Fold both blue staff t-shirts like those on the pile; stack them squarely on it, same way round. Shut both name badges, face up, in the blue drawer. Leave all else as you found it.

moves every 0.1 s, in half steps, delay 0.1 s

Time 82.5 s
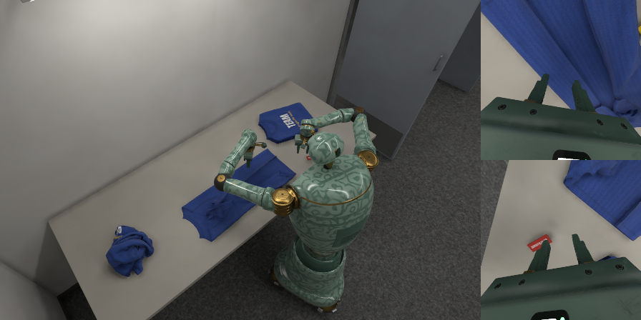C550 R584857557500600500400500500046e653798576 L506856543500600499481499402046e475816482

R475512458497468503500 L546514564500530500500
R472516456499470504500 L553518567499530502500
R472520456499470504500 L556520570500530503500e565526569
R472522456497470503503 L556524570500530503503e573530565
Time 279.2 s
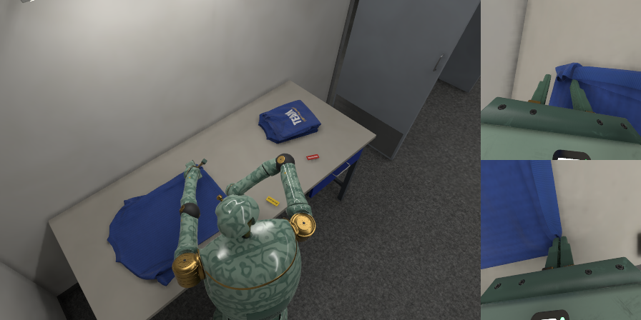C550 R490878471507600506577491563016e547784481 L424871545493568573548567443041e435816435

R516500510 L502492499e489510496
R517500512 L500488497500500500503e476522489
R520500515 L504484492499500498500
R522500515 L507482487
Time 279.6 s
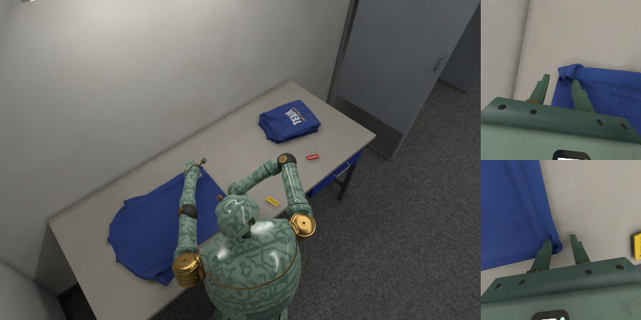C550 R494878474508599507577489563036e550784481 L424869545492568573548567443044e431820433

R524500517 L509478485
R524500514 L508474481497500500500
R523500513 L506468472490498497500
R521500514 L506460462485494497500
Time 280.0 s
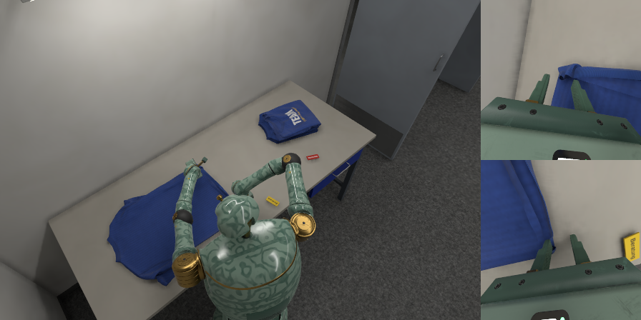C550 R499878478508599507577490563036e555784482 L425864542492570571548565441044e424826430

R521500514 L504450448480492498500
R521498514 L503444436479492499500
R518498513 L499446432479492499500
R514498512 L499450432479492496500e481500492
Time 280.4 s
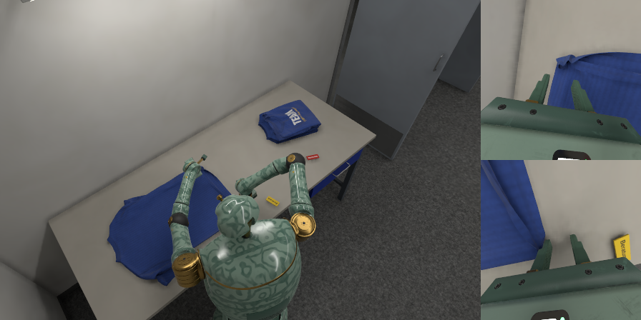C550 R503878481508599507577489563036e560785482 L426853530490579561553556436044e419828427

R513496510498496501500 L496456434478494495500
R511490507497492502503 L497460436478496495500
R511480507497492505500 L496464434478496495500
R511472507497492505500 L493466434478496495500
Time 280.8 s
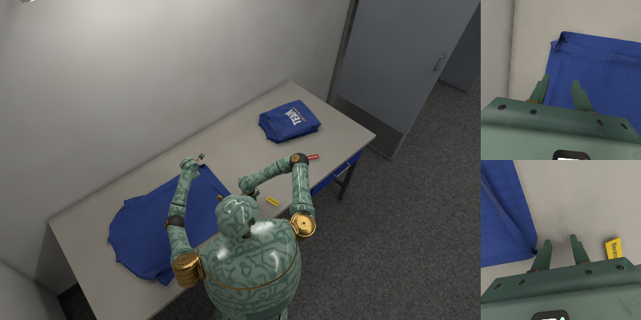C550 R506877483507600505574492566039e565784481 L425844516490587548557544431044e416828425

R509462505495490504500 L493470434478498495500
R507456505495490504504 L492470432478498495500e476488496
R507450505495490504500 L491472431478498495500e447470488
R505444503497492502500 L489474429478496495500e423450480
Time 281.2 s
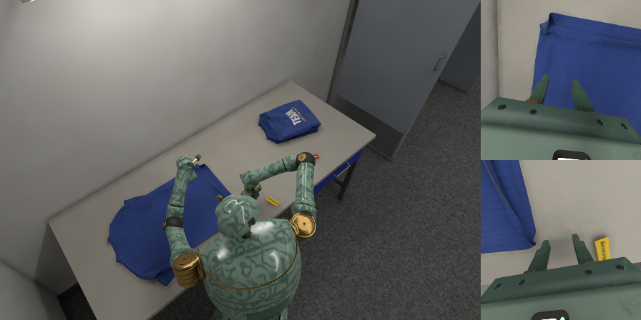C550 R508869484503600503570496572043e571780480 L423837501493594534560532426044e410826424

R504438502497492502500 L488478428478496495500e412434473
R503440500495492504500 L485484430478496495500e419430470
R503462500497494502500 L489490455485498494500e450450479
L499496483e484480492
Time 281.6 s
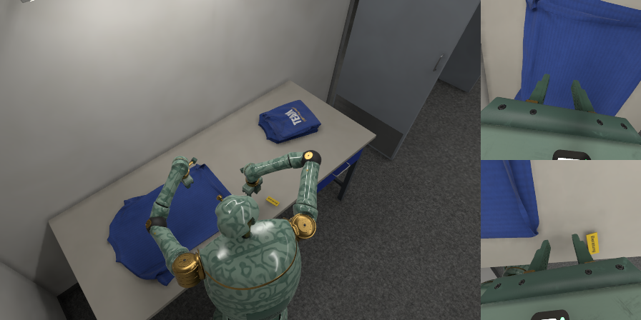C550 R509856485500600500565500576043e576775477 L420833487494598521563520425044e395814418

hold
hold
hold
hold
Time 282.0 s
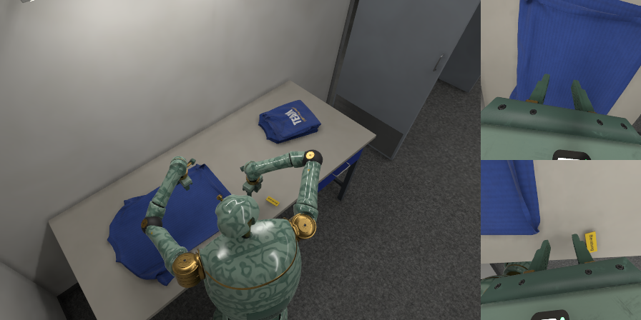C550 R509856485500600500565500576043e576775477 L420833486496598519563518424044e395813418

E493501
E479505
E466508
E468508
hold
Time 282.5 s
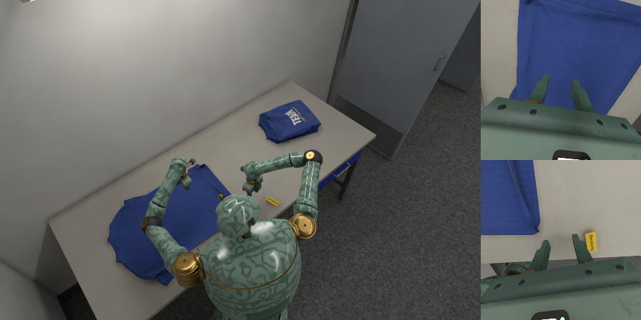C550 R509856485500600500565500576043e576775477 L420833486496598519563518424044e395813418

hold
hold
hold
hold
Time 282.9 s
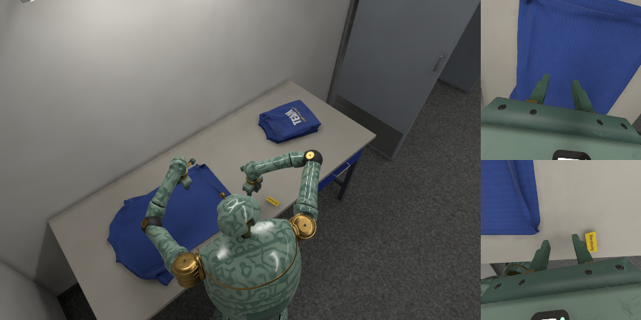C550 R509856485500600500565500576043e576775477 L420833486496598519563518424044e395813418

hold
R497498500500498500507 L497500497
R477500503500486500500 L490500496499502501500
R458500507500476500513 L483498495497504500500
R449500510500470500500 L479498494497504500500e484488491
R448500509500470500506 L477498492497504500500e481484488
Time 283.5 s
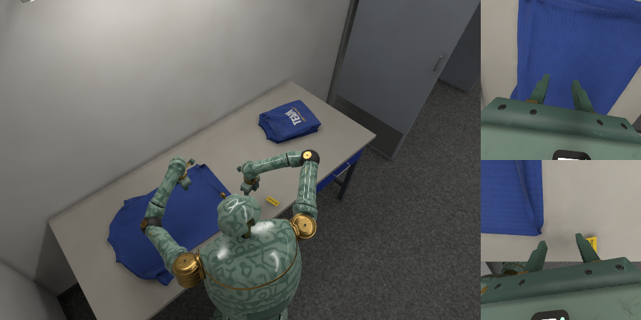C550 R503856486500600500555500583056e569776479 L418833485496598518561517423044e393812417

R451502508500470500500 L477498489497504500500e481488488
R454502508501468501506 L478500488497504500500e484490488
R454504508500468503500 L479500491497504500500e486490489
R454504508500470500506 L479498491497504500500e487490488
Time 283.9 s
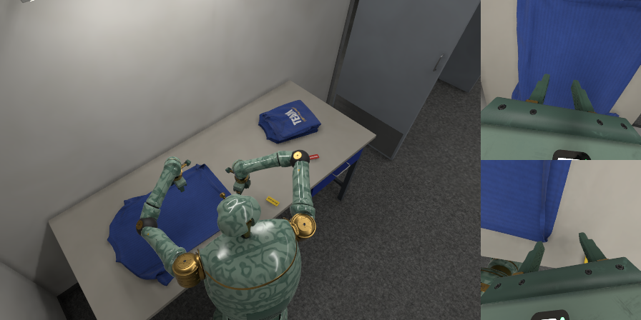C550 R492856488500600500534500594068e559779481 L413833484496599516559515420044e389810414

R455504507500470500500 L477500489496504502500
R454504508501470501506 L477500489497504500500
R456506508501470501500 L477500487497504500500
R456506508500470500506 L477500487497504500500
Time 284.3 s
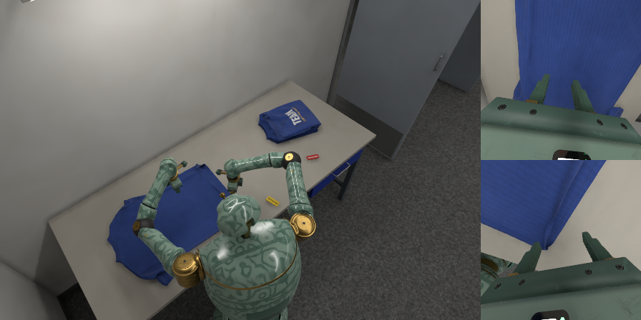C550 R482858490500600500511500599080e550783481 L408833482497599514556513418044e387809412

R456506505500468500500 L477502489496504502500
R453510506500466503506 L476504488494504500500
R452514507500466503500 L477506487493504499500
R451518508500466500506 L477508487494504497500
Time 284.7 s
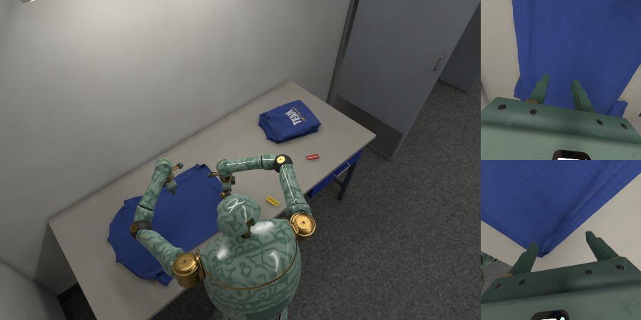C550 R472860492500600499487501599092e540789480 L403834479497599510554510416044e385809409

R451520508501466501500 L477510486494504497500
R452524507501466501506 L476510485493504499500
R459528505501466501500 L477510484493502499500e488490489
R468532505501466501506 L476512485493502499500e487486488
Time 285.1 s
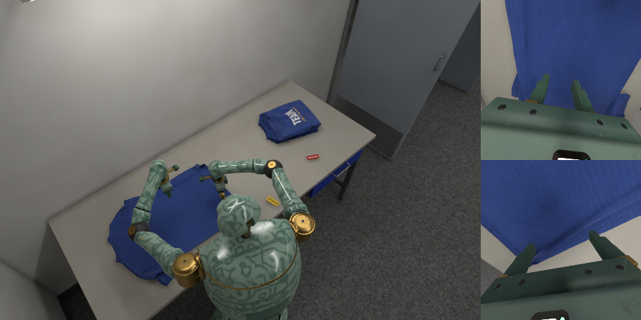C550 R462865494500600499462501592104e529796477 L398837476499600505551505414044e383808407

R475532504501468501500 L474512484493504499500e490492488
R485534505500470500500 L474510484493504499500
R499542507500480500500 L473510482496504499500
R512548511 L473510485499504499500
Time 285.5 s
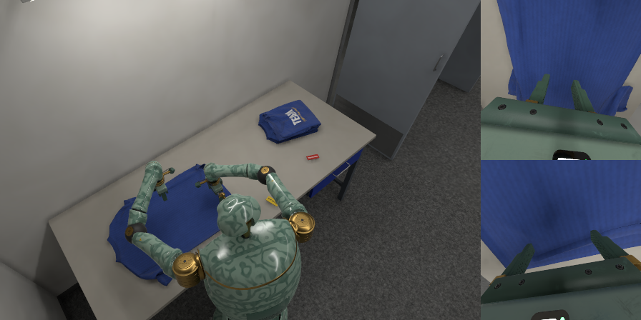C550 R457873495501600499441501581110e524803475 L392839473500600500549500413044e381807404

R510530507 L484506491
R504508501
L500498497
hold
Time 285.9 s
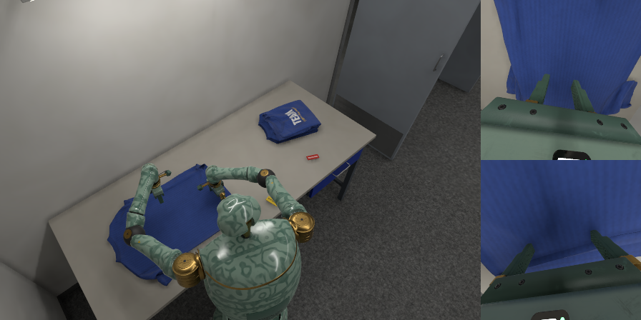C550 R458878497500600500440500580110e525806475 L389841471500600500548500412044e380808403

hold
hold
R510500507
R519500512
R523500516
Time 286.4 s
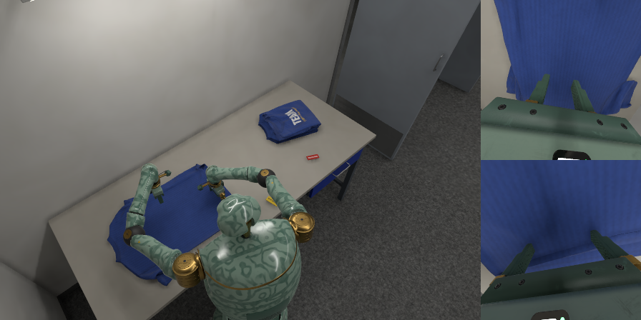C550 R460878498500600500441500580110e527806476 L389841471500600500548500412044e380808403

R522498515
R523500513
R523500513
R526500519e520492508
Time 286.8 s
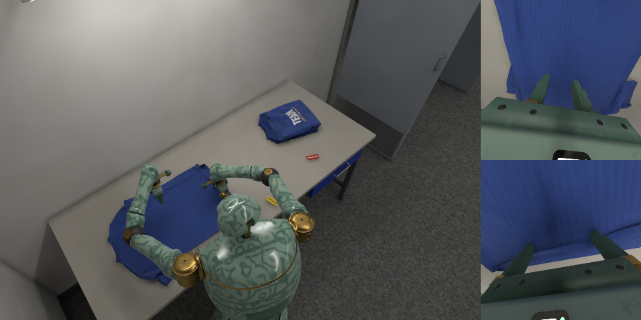C550 R465878501500600500441500580110e531806477 L389841471500600500548500412044e380808403

R529498522
R532498522
R532498522
R532498522
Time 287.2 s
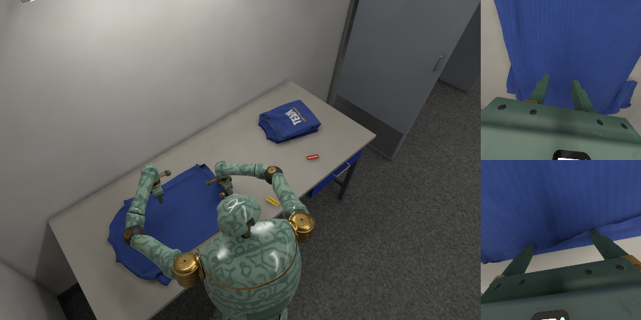C550 R471878506500600500441500580110e536805479 L389841471500600500548500412044e380808403

R529498519
R519498512
hold
hold
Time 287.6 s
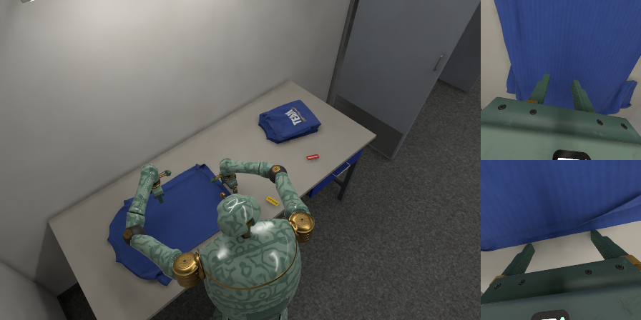C550 R476878509500600500441500580110e539805480 L389841471500600500548500412044e380808403

hold
hold
R506480505500502500485
R510458512500504500470
R513452518501504501500
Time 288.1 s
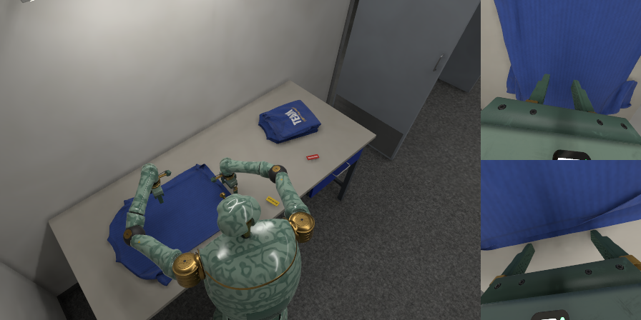C550 R476875510500600500441500581084e540802480 L389841471500600500548500412044e380808403

R516456521500506500484
R522458526500512500500
R526462528500520500484
R531464532500522500500
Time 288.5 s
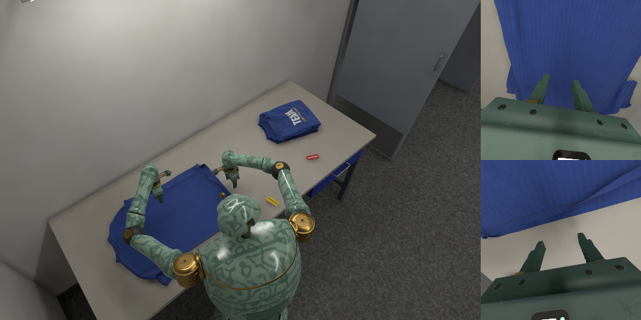C550 R480866515500600500447500585051e544798481 L389841471500600500548500412044e380808403

R532468533500522500500
R523480522500514500500
hold
hold
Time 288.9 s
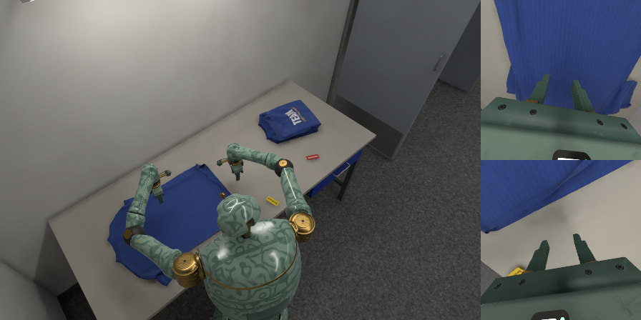C550 R486861521500600500459500591048e546795482 L389841471500600500548500412044e380808403

hold
B497500502
B488498507
B476496515
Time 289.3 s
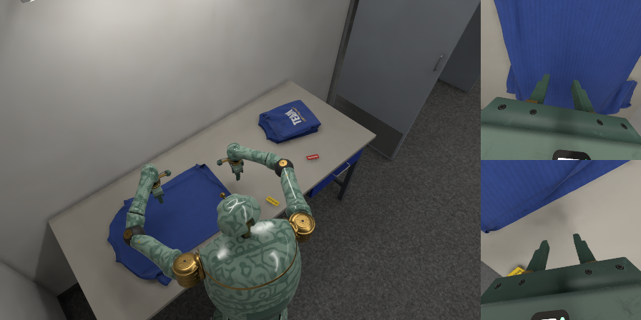C550 R485861520500600500458500591048e546795480 L389841470500600500548500412044e380808400

L503494494501500501500 B464495523
B453493529
B445491534
B441490537
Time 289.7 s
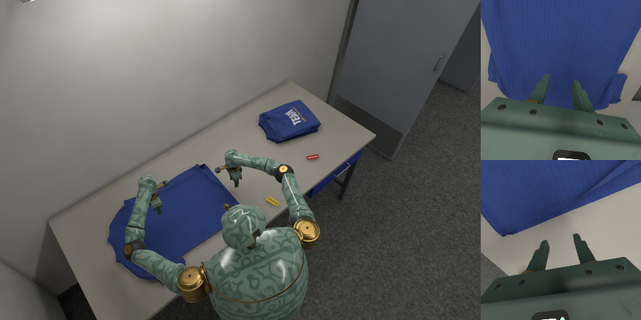C550 R482861503500600500451500587048e546795466 L389841446500600500555500416044e388808373

B438489539
B438489539
B441490537
B447492533
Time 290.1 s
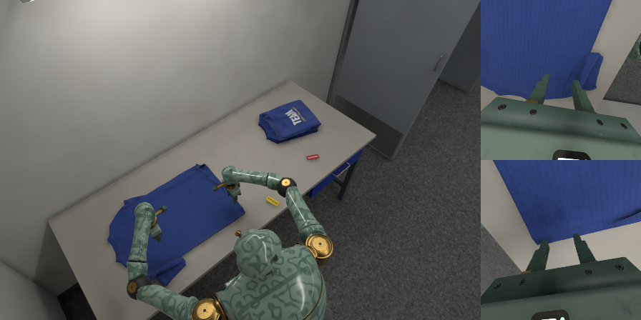C550 R481861476500600500442500581048e548795447 L395841409500600500564500423044e402808336

B455493528
B466495522
B478497514
B490499506
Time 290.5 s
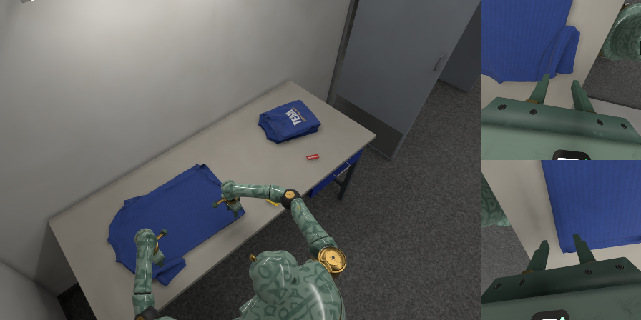C550 R482860458500600500435500576048e550795436 L401840384500600500570501428044e411808315

hold
hold
hold
hold
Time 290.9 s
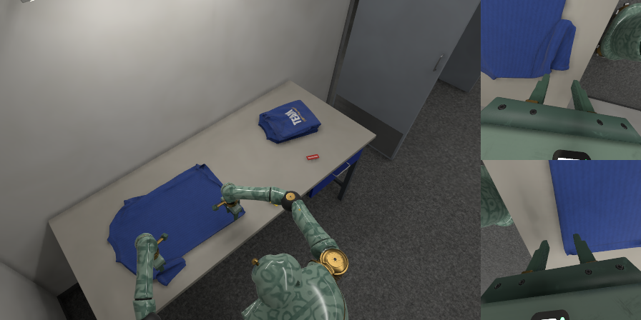C550 R481861457500600500435500576048e550795436 L401841383500600500570500429044e412808314

hold
hold
E498500
E484494
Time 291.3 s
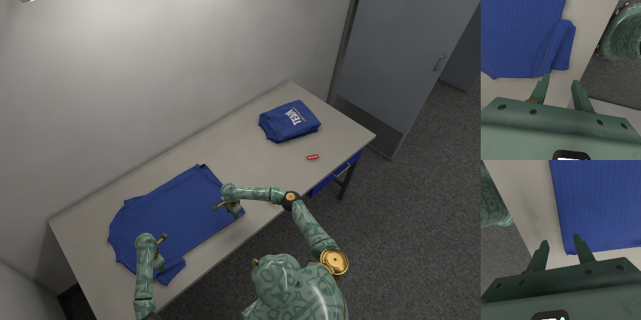C550 R481861457500600500435500576048e550795436 L401841383500600500570500429044e412808314

E460484
E439475
E435473
E452480
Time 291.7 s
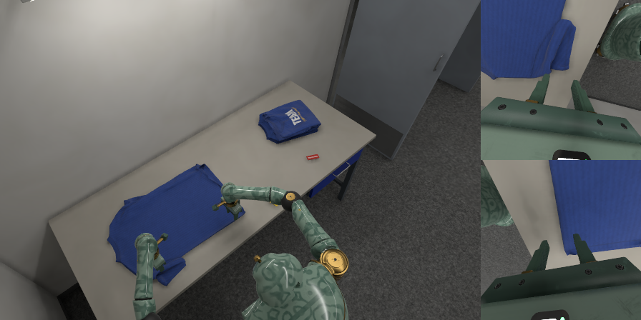C550 R481861457500600500435500576048e550795436 L402841383500600500570500429044e412808314

hold
hold
hold
hold
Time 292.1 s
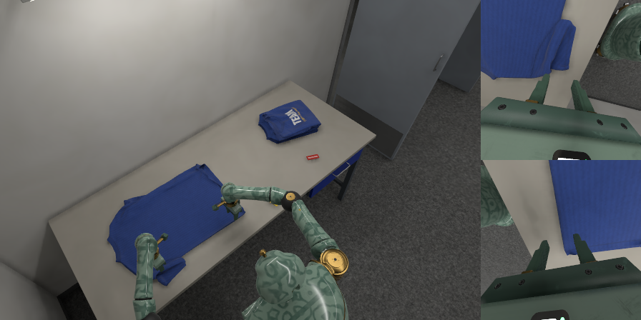C550 R481861457500600500435500576048e550795436 L402841383500600500570500429044e412808314

hold
hold
R518506516500502500500 L508530500500498500500
R533514532500504500497 L514560499500494500500
R536520538500504500500 L516570501500492500500
